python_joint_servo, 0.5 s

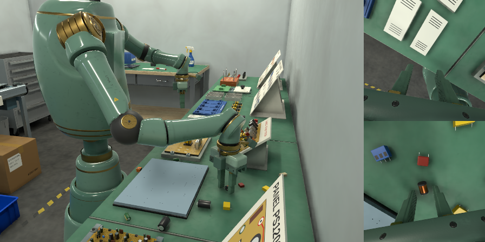R joints 31 33 -26 79 76 -112 17, 475 -343 815, -1 0 -100, 56 -83 0, 32. L joints 44 60 -60 119 95 -106 86, 372 289 907, 1 0 -100, 0 -100 0, 44. Torso joints 388. Base. Camera 297 -1138 1306, 5 95 -32, 100 -5 0
right.servo_j([0.541, 0.574, -0.462, 1.373, 1.327, -1.955, 0.303])
right.gripper.move(0.032)
left.servo_j([0.776, 1.053, -1.048, 2.069, 1.665, -1.841, 1.496])
left.gripper.move(0.044)
torso.move(0.388)
base.move(0.000, 0.000, 0.000)

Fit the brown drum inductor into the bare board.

right.servo_j([0.542, 0.573, -0.463, 1.369, 1.325, -1.952, 0.300])
right.gripper.move(0.010)
